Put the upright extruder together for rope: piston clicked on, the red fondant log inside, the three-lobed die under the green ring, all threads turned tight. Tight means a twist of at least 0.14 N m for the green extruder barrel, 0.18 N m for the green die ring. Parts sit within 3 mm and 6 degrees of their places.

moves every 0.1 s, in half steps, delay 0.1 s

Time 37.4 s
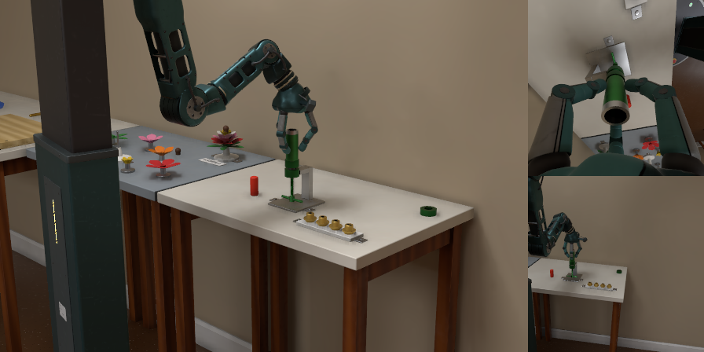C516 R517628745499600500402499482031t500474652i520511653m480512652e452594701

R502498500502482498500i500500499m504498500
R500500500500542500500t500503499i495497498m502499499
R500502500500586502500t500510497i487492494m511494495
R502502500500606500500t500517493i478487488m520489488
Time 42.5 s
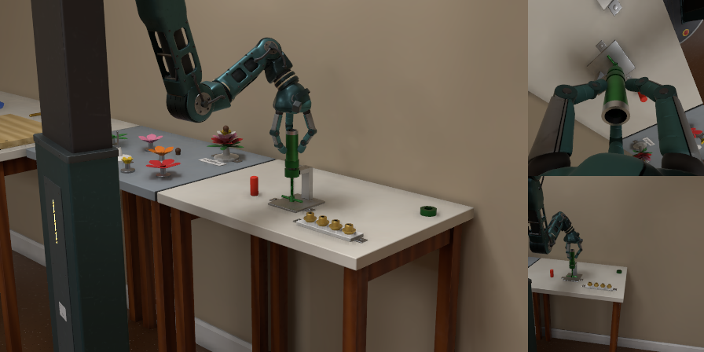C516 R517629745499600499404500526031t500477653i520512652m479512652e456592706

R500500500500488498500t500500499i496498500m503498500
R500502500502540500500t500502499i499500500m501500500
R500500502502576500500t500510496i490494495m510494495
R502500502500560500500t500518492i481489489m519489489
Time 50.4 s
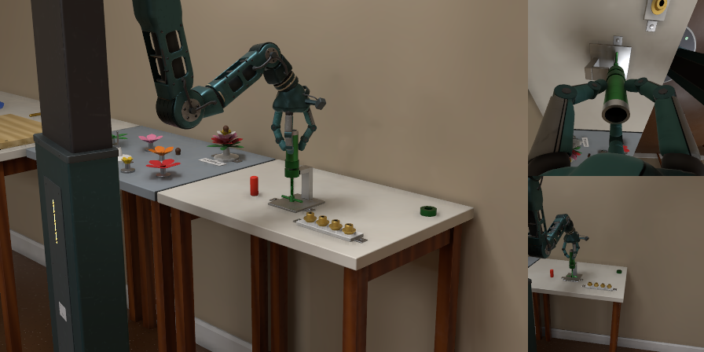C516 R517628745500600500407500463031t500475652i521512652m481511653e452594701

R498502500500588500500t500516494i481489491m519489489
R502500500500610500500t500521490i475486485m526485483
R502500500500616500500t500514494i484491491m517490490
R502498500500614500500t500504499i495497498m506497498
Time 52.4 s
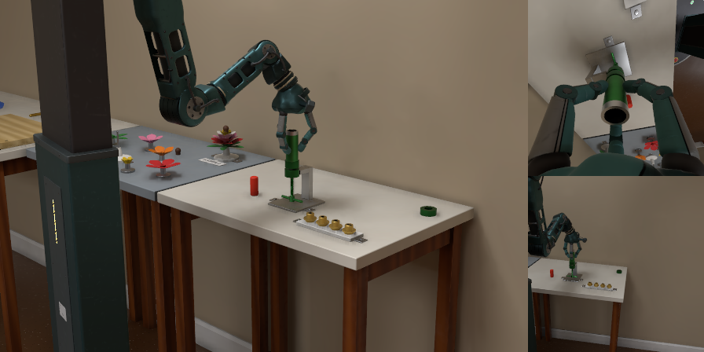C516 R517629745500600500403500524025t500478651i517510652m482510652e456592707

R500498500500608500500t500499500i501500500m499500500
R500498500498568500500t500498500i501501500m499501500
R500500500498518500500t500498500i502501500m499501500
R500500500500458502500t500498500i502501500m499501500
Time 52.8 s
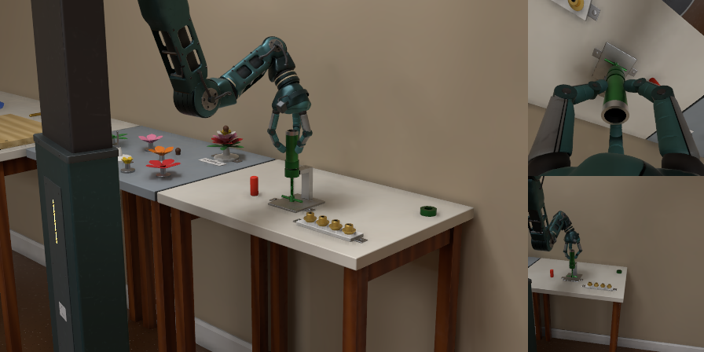C516 R517629745500600500435500576030t500476652i519511652m480512653e461590713

R500500498500410502500t500498500i502501500m498501500
R500500498500390500500t500499500
R498500500502386500500t500501501i498499500m503498500
R500500500502386500500t500503501i496498500m505497500
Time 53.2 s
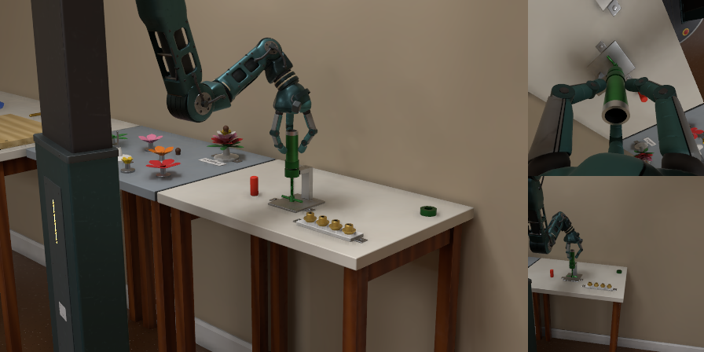C516 R517629745499600499403499523034t500474652i521512652m478512653e455593705

R500498500502394498500t500504501
R502498500500432498500t500499500i498499500m501499500
R502500500500482498500t500508496i490494495m510494494
R500502500500540500500t500516492i480489489m520488488
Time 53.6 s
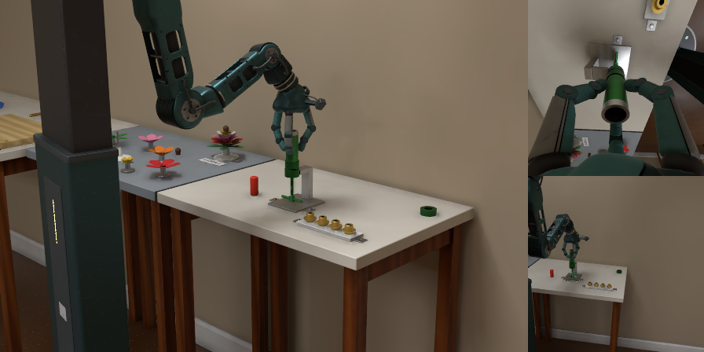C516 R517628745500600500407500463029t500476653i520511653m481511653e452594701

R500500500500586500500t500521490i473485483m527484482
R500500500500608500500
R500500500500612500500
R500498500500610500500i475486484
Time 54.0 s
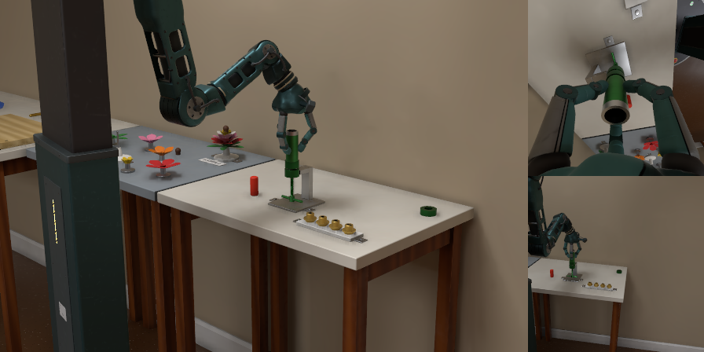C516 R517629745500600500403500523025t500478652i518510652m483510652e456592707

R500498498500604500500
R500498498498566500500
R500498498498526500500
R500498498500504500500
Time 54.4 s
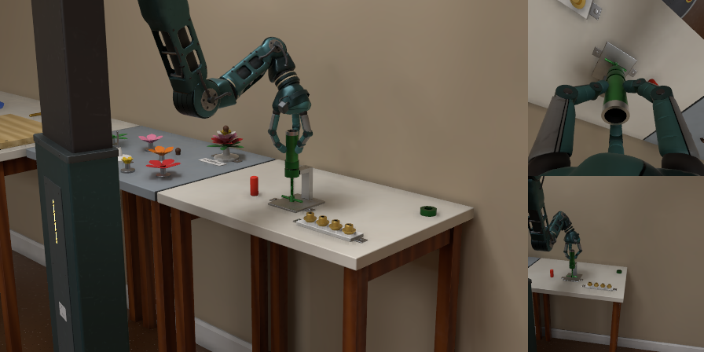C516 R517629745500600499433500574025t500479652i518510652m483510652e461590713

Rt500517492i478487487m523487486
Rt500513494i482490490m518489490
R500498498500502500500t500504498i494496497m507496497
R500496498500506500500t500499500i501500500m499500500
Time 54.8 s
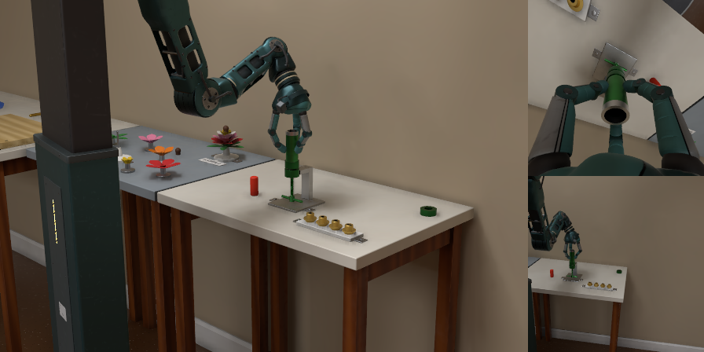C516 R517629745500600500433500574025t500478652i518510652m482510652e461590713

Rt500499500
R500498498500494500500t500499500i501501500m499501500
R500500500500454500500t500498500i501501500m499501500
R498500500500412502500t500497500i502501499m498501499
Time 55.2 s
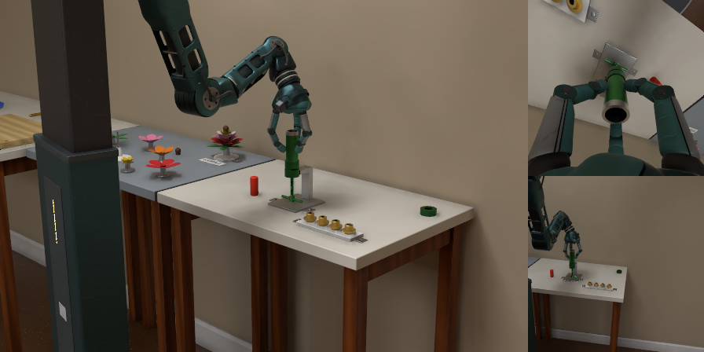C516 R517628745500600500431500573030t500477652i520512653m480512653e460590712

R498500500500390500500t500499500
R500500500502386500500t500502501i498499500m503498500
R500500498502386500500t500503501
R500498498502394498500t500504500
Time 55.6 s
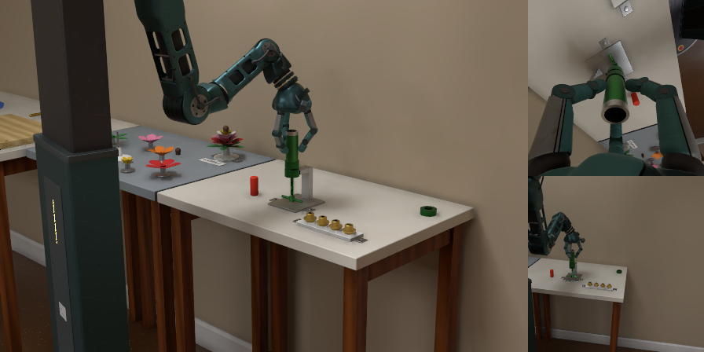C516 R517629745499600500400499502031t500476652i521512652m480512652e453593703

R500498500500434498500t500500499i496498501m501500500
R500500500500482498500i499499500
R500502500500542500500t500509497i490494495m512493495
R498502500500588502500t500517494i481489489m521488489
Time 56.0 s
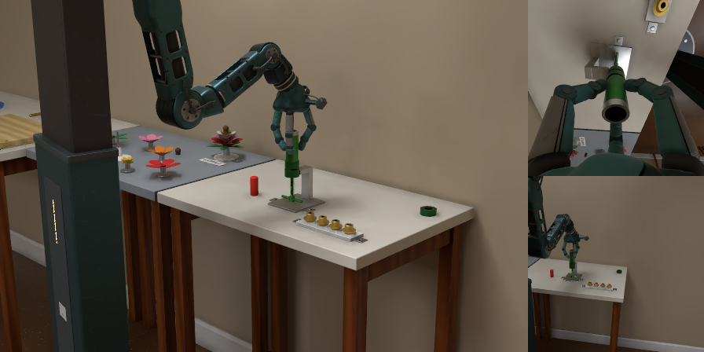C516 R517628745500600500405500468030t500476652i519511653m480511653e452594701

R500500500500610500500t500518493i481489489m522487488
R500500500500614500500t500514494i485491492m517490491
R500500500500614500500t500504499i495497498m506497498
R500500500498608500500t500499500i501500500m499500500
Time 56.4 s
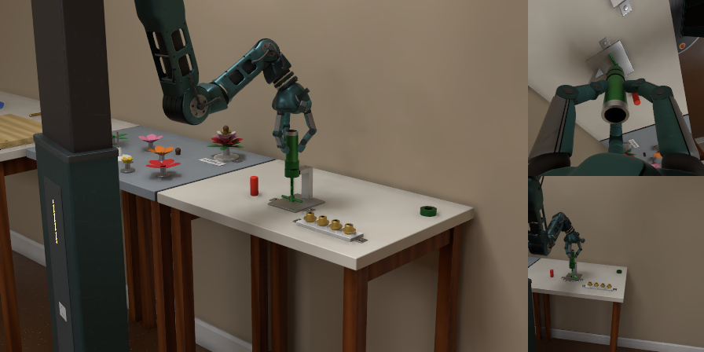C516 R517629745500600501410500544026t500478652i518510652m482510653e458591709

R500500500498568500500t500498500i502501500m499501500
R500500500500518500500t500497500i502501500m498501500
R500500500500458502500t500497500i502501500
R500500498500412502500t500497500i503501500m497501500
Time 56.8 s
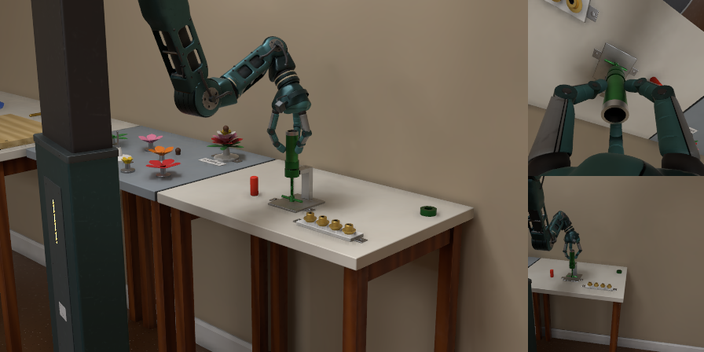C516 R517629745500600500431500573031t500475652i520512652m480512653e460590712

R500500498500390500500t500499500m496502500
R498500500500386500500t500503500i498499500m504498499
R500498500502386500500t500505500i496498500m506497499
R502498500502394498500t500505500
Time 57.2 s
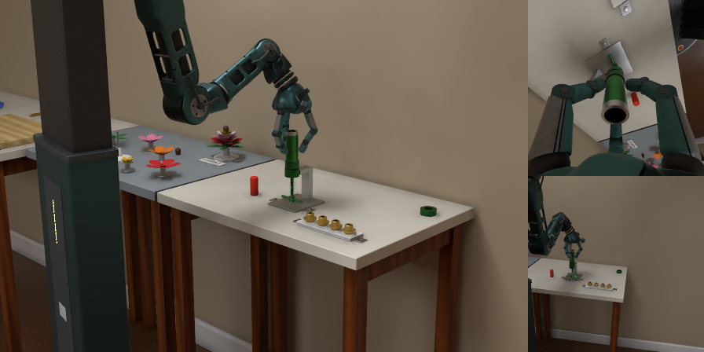C516 R517629745499600499400499502032t500475653i521512652m479512653e453593703

R502500500502432498500t500500499i496498500m505497500
R500500500500482498500t500504498i494497497m506497497
R498502498500542500500t500513494i484491491m516491491
R500502498500588502500t500520491i476486485m525486484
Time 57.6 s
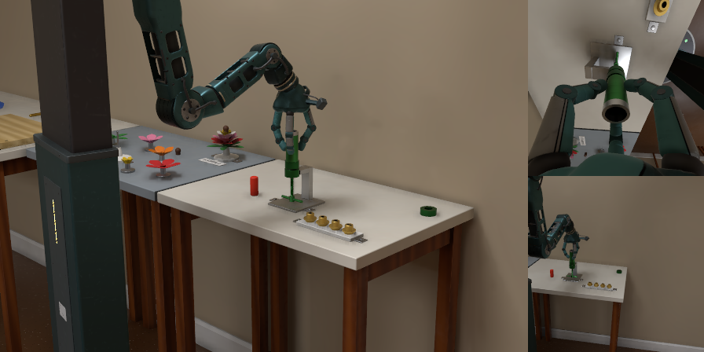C516 R517628745500600500405500468027t500477652i519511652m482510653e452594701

R500500500500610500500i478487487m523487486
R500500500498614500500t500514494i483490491m518490490
R500500500500614500500t500504498i494497497m506496497
R500500498500608500500t500499500i501500500m499500500
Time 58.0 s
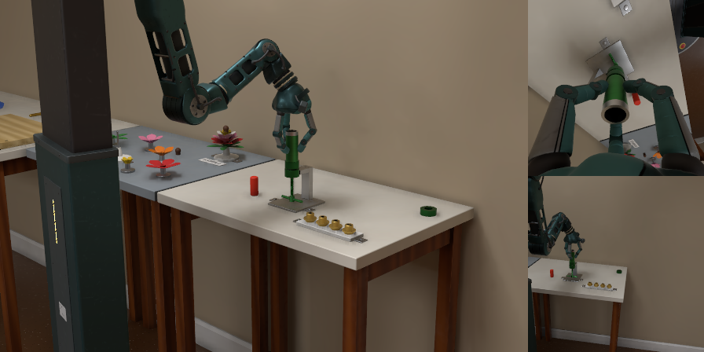C516 R517629745500600500410500544025t500478652i518510652m482510652e458591709

R500500498498568500500t500498500i501501500m499501500
R500498500498518500500t500498500i502501500m499501500
R500500500500458502500t500497500i502501500m499501500
R500500500500412502500i502501500
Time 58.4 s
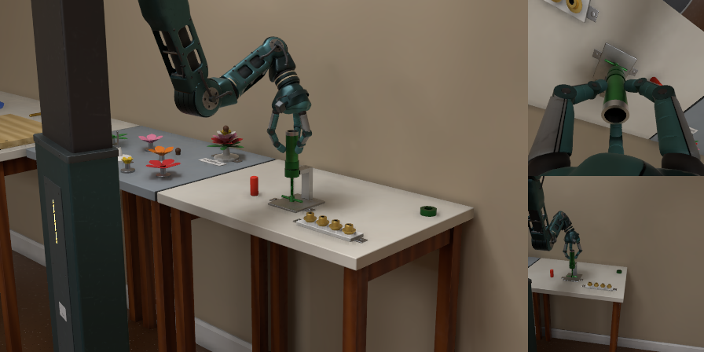C516 R517629745500600500431500573031t500476652i520512652m480512653e460590712

R500500498500390500500t500499500
R498498498502386500500t500502501i499499501m503498500
R498498500502386500500t500504501i497498501m505497500
R500500500502392498500t500504500i496498500m502499499
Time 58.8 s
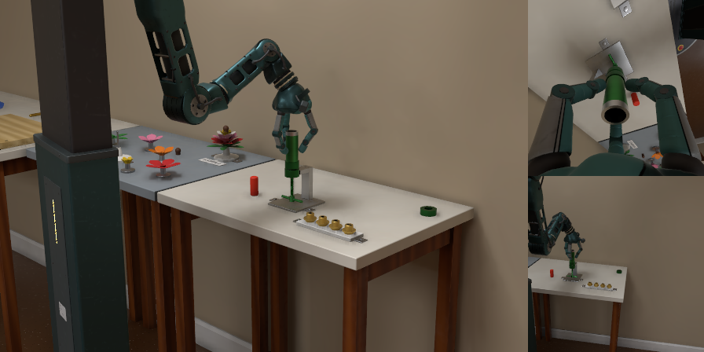C516 R517629745499600500400499502032t500475653i521512652m480512653e453593703

R502500500500432498500t500500499i495497500m500500499
R502500500500482498500t500502499i498499499m502499499
R500500500500542500500t500510496i489494494m514492494
R500502500500588500500t500516494i481489489m521488490
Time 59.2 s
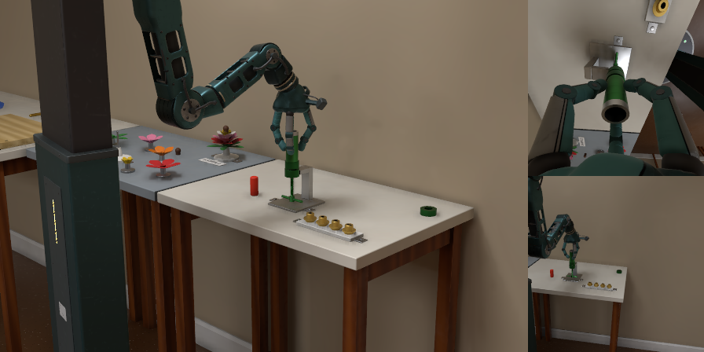C516 R517629745500600500407500464029t500476652i519511653m480511653e452594701

R500500500500612500500t500516493i481489489m521488489
R500500500500614500500t500513495i485491492m516491492
R500500500500614500500t500504499i495497498m505497498
R500500500500606500500t500499500i501500500m499500500
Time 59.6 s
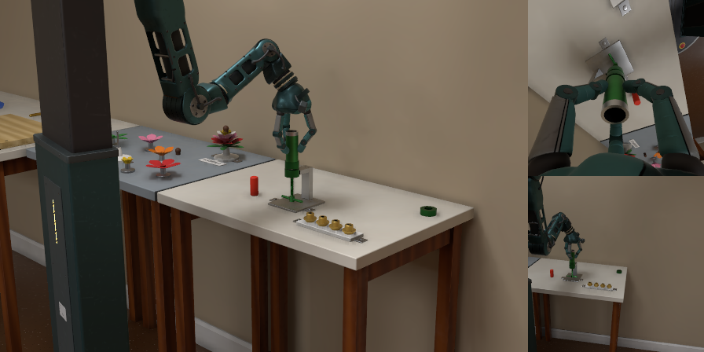C516 R517629745500600500410500544026t500478652i518510652m482510652e458591709

R502500500498568500500t500498500i502501500m499501500
R502500498498518500500t500498500i502501500m499501500
R500500500500458500500t500497500i502501500m498501500
R498500500500412502500i502501500m497501500
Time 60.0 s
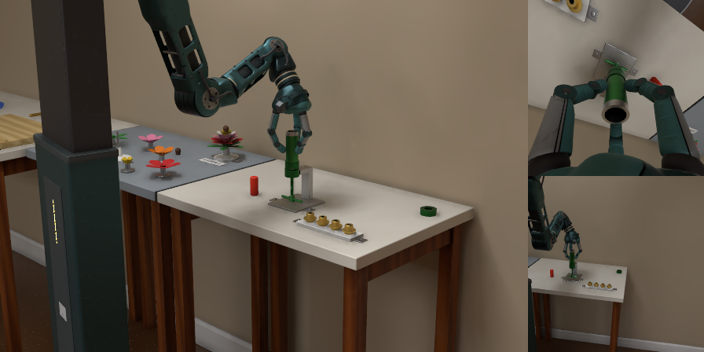C516 R517629745500600500431500573031t500475652i520512652m480512653e460591711

R498498500500390502500
R500498498502386500500t500503500i498499500m504498499
R500500498502386498500t500505500i496498500m505497500
R500500500502394498500t500505500i496498500m505497500
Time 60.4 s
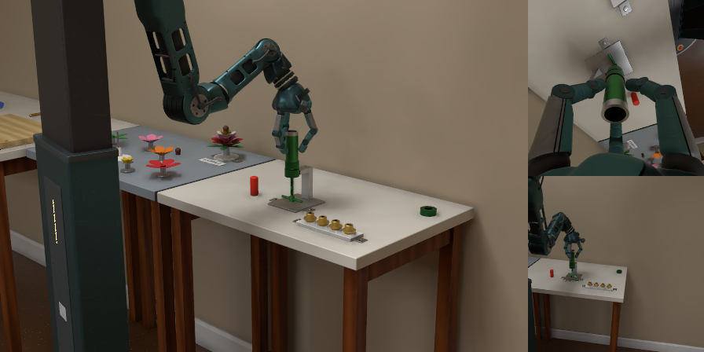C516 R517629745499600500400499502032t500475652i521512652m480512653e453593703

R502500500500432498500t500499500i496497500m500500499
R502500500500482498500t500505498i494497497m507496497
R500500500500540500500t500513494i484491491m517490491
R498500500500586502500t500516493i481489489m521488489
